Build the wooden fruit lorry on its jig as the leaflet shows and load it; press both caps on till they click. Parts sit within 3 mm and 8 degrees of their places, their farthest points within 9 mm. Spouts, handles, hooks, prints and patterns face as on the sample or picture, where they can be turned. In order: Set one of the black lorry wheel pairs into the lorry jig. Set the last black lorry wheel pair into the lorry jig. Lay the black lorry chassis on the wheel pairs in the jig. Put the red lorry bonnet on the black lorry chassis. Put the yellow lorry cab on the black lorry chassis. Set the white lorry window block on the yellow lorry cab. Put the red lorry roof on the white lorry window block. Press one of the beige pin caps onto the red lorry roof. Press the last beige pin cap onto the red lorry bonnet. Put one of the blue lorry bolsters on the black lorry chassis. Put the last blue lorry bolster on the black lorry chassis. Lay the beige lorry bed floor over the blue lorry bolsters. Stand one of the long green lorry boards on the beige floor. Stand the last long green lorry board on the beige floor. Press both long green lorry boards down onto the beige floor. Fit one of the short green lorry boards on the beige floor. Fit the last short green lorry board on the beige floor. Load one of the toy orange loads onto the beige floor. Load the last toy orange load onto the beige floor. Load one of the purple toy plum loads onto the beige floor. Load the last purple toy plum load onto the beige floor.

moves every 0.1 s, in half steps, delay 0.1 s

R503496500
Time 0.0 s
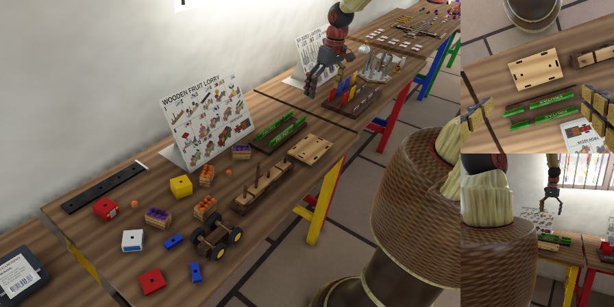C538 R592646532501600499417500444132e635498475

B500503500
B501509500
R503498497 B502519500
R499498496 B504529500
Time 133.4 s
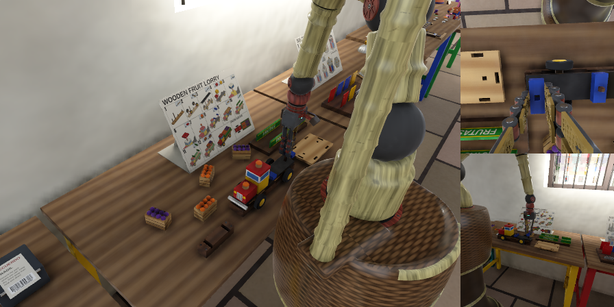C538 R562692502500600500436500423023e569525463

hold
hold
hold
R497496497
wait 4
R499500496
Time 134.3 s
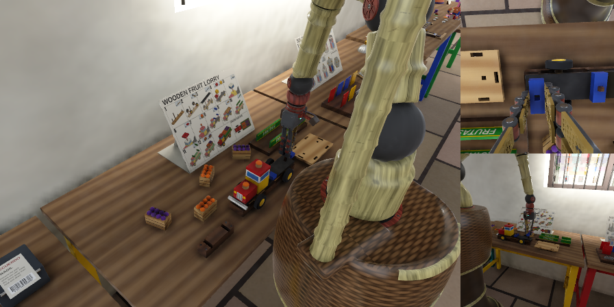C538 R562692502500600500436500423023e569525463

R497504494
R497508494499500499500
R497510497
R497510497
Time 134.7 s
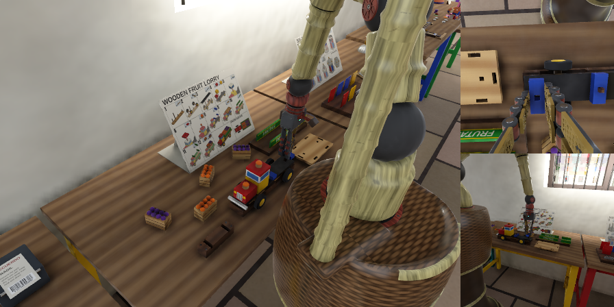C538 R562693502500600499436500423023e568526464

R500508497
R500508497
R500508497
R500508497
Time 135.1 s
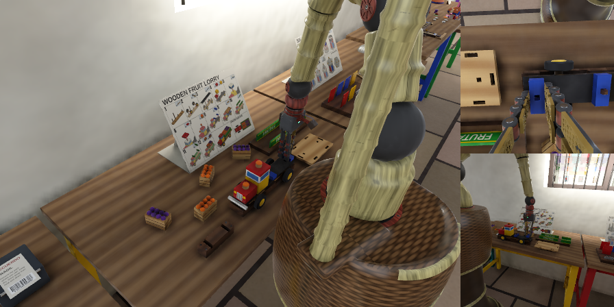C538 R562696502500600499436499423023e568528465

R500508497
R500508497
R500510497
R500508497
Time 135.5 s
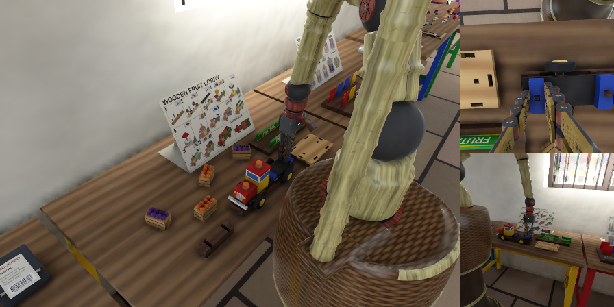C538 R562698502500600499436500423023e568530467

R500508497
hold
R500500497
R500496497
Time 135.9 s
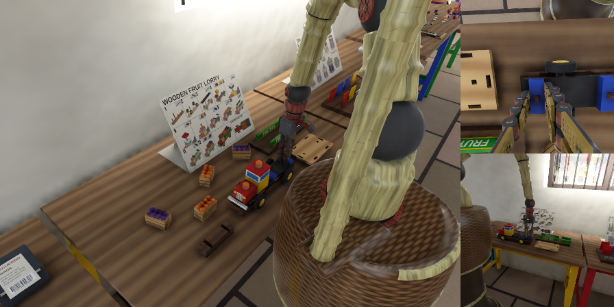C538 R562700502500600499436499423023e568531468

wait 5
R500496497500500500511
hold
hold
hold
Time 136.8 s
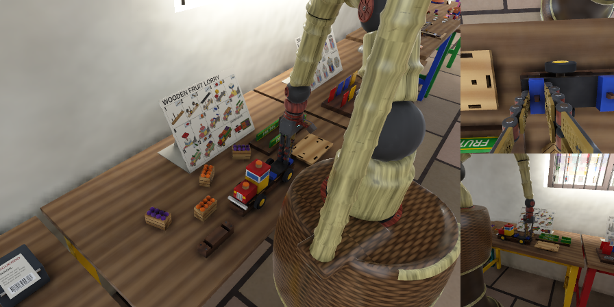C538 R562700502500600499436499423023e568531467

hold
hold
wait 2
R499492499
R499482499
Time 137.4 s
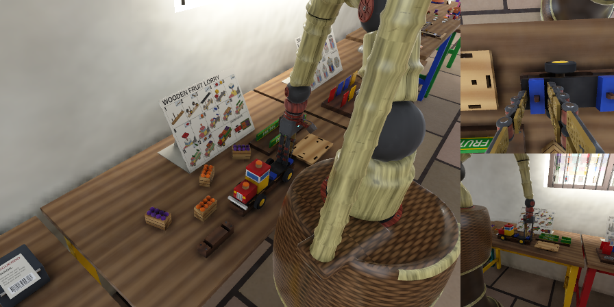C538 R562700501500600499436499423034e568531467

R504470502501504501540
R515458510500508500540
R529458522500522500540
R543468539500544500540
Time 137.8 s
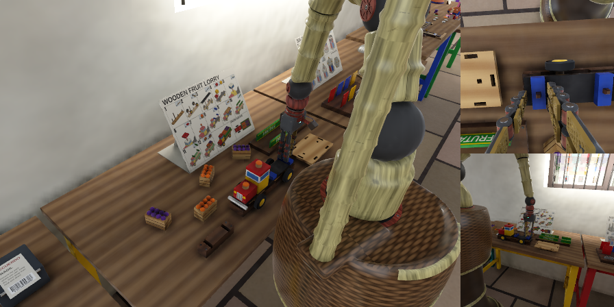C538 R563695502500600499434499425034e569528465

R551486545500564500540
R554498551500576500540
R554506548500582500540
R552506547501584499540
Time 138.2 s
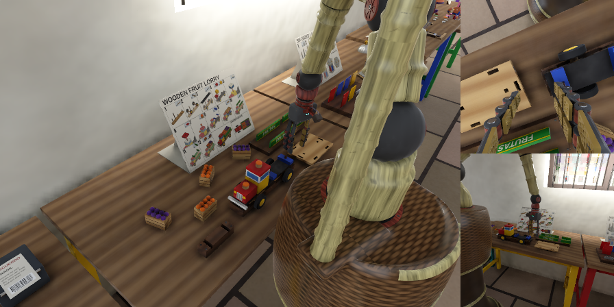C538 R572691511500600499410499456061e576527467

R551508545501584499540
R550510544501584499540
R550514544501584499540
R550518544501580499535
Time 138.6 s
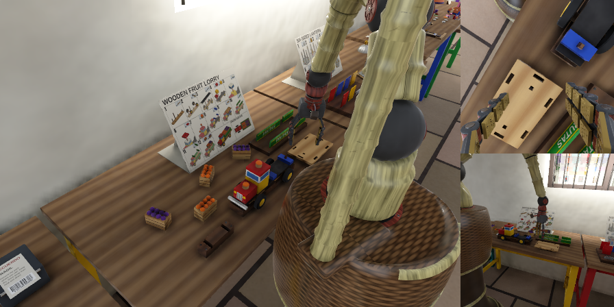C538 R582694521500600499401500513097e582532472

R548528542501570501500
R543540537501554501500
R532544528501534499500
R515536513
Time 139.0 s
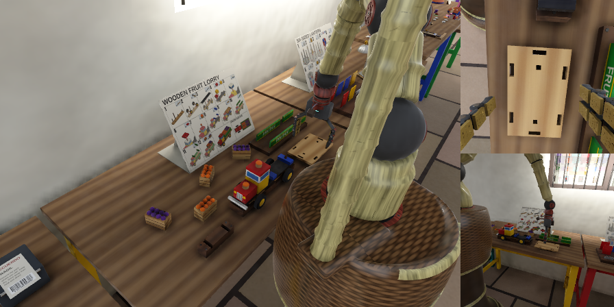C538 R592700530499600499419500559131e589540477

R503522500
R499506496503500500500
R499498496
hold
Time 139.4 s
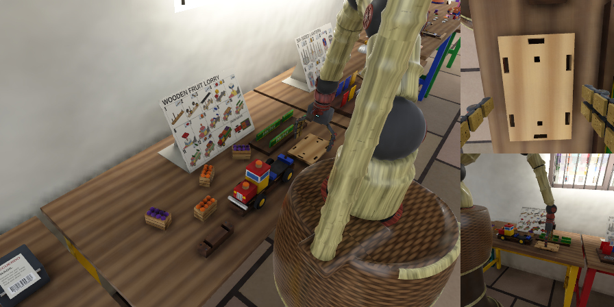C538 R594706532500600500423500564132e590545480

hold
R499502499
R496508498
R496520498
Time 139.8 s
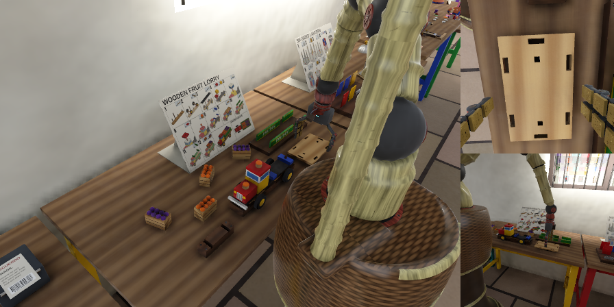C538 R594706532500600500423500564132e590546480

R496526498
R497522497
R499514499501500499476
R500506497
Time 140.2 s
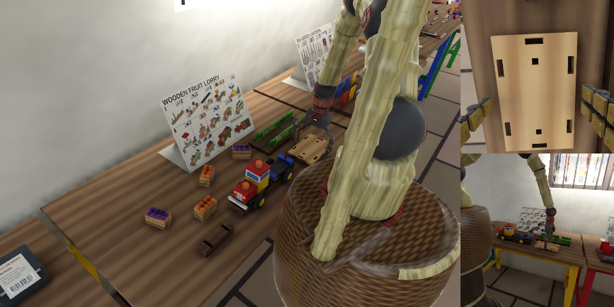C538 R593711532500600500423500564132e590550481

hold
hold
hold
R500498497
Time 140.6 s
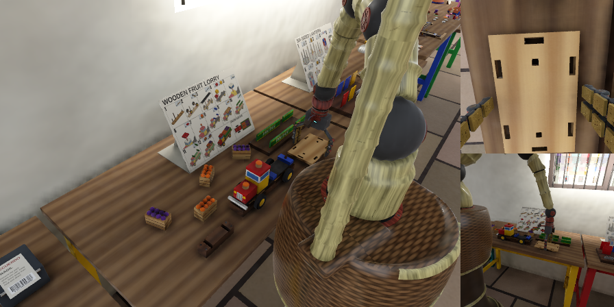C538 R594713532500600500423500564131e589551482

hold
hold
hold
hold
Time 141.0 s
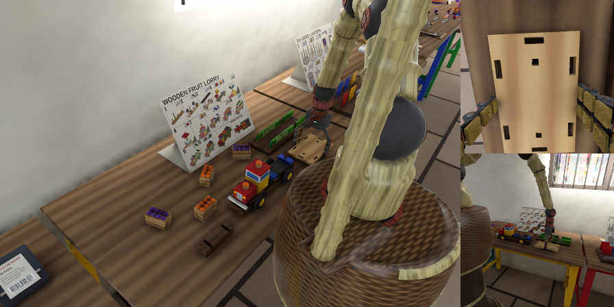C538 R594713532500600500423500564115e589551482

R500486497
R499474496500500500490
R496452487
R490438469
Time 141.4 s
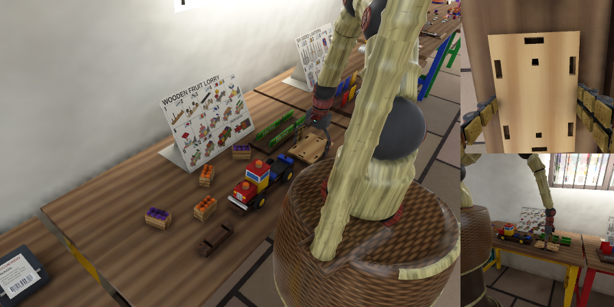C538 R594711532500600500423500564115e589549481

R481430436
R471434406
R468446390497498500500
R468458390
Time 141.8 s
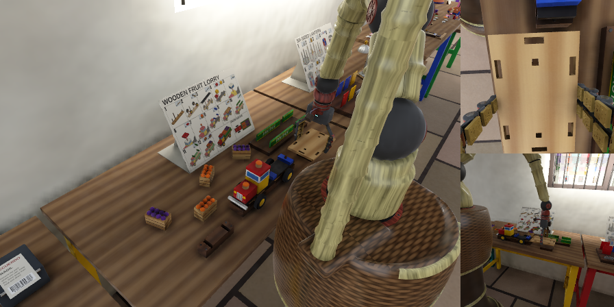C538 R590699521500600501423499564115e587535473

R473476404
R478490424
R486504453
R494510476
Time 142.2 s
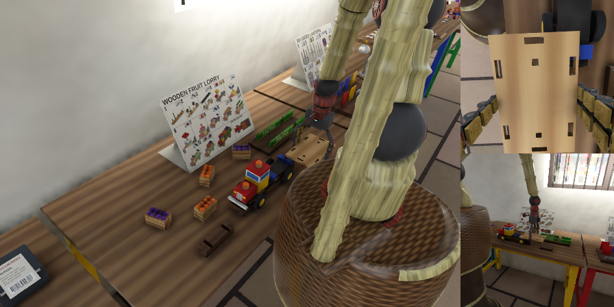C538 R585693502500600500423500564115e584526465

R497508491
hold
R500496497
hold
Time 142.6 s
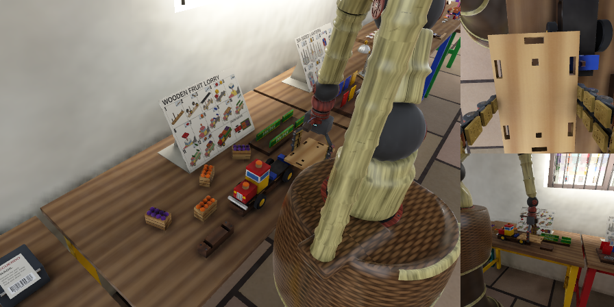C538 R584695499500600500423500564115e583527465

hold
R490496495
R479498492
R461498488
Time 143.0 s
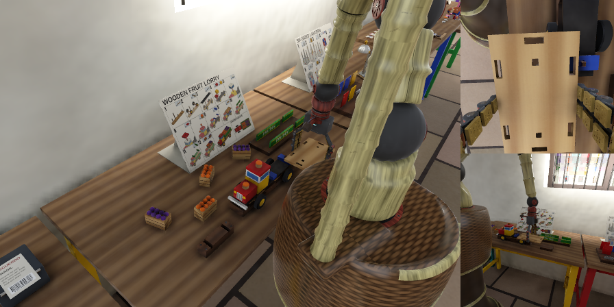C538 R583695499500600500423500564115e583527465

R445500483
R434500480501500501500
R428500477
R428500477
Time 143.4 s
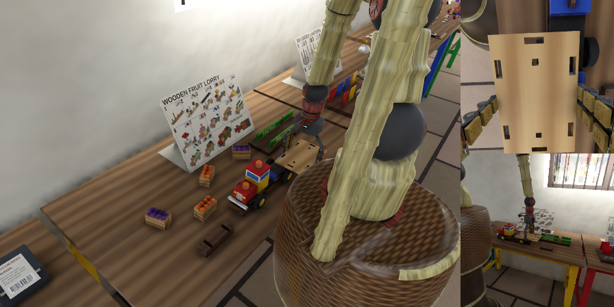C538 R574696497501600500423501564115e576527464

R430500478
R434500480
R438498481501500501500
R452498485
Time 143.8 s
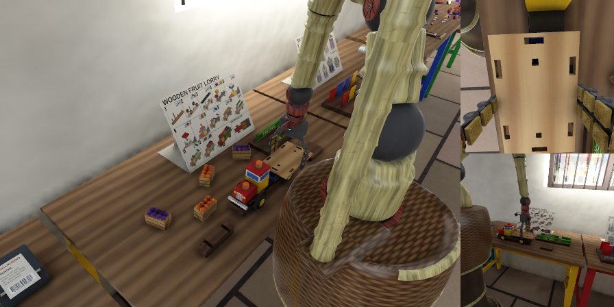C538 R559697493500600500423500564115e566527463

R469498491
R486498494
hold
R501496499
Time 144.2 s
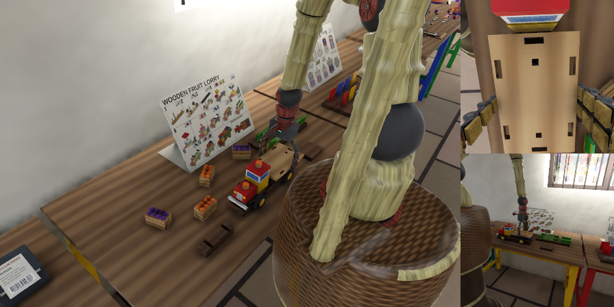C538 R552697491500600501423500564115e561527461

hold
hold
R501498499
R501502499
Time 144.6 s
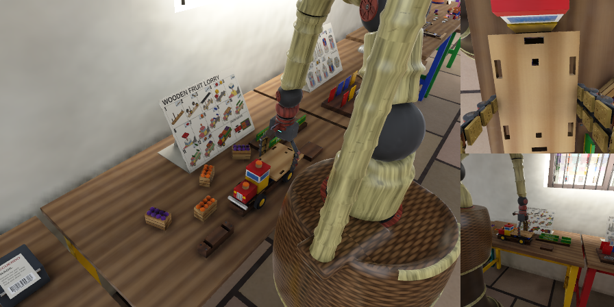C538 R552697491500600501423499564115e561527461

R501506499
R500508497
R500508497
R500508497
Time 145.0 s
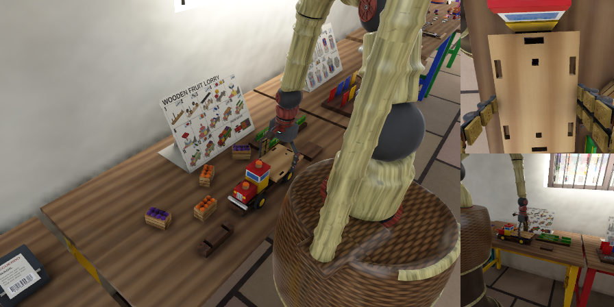C538 R552699491500600501423499564115e560529462

R500506497
R500510497
hold
R500502497
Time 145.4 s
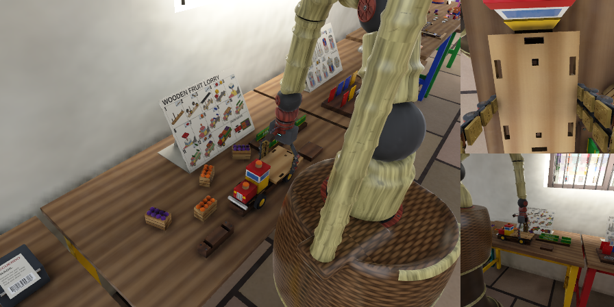C538 R552701491500600501423499564115e560531463

R500496497
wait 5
R500496497500500500511
hold
hold
hold
hold
